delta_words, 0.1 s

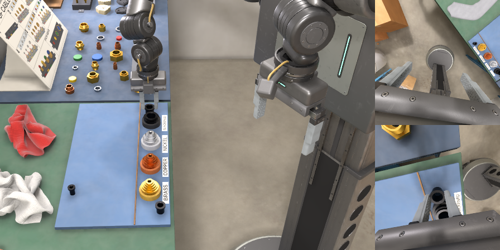R -107 973 1246, 0 100 0, 100 0 6, 31. L 180 555 648, 0 100 0, -60 0 80, 110. Camera 1020, 1 65 76, 100 -2 0

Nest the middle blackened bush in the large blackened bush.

R up 20 close 9 L right 0 tipaway 0
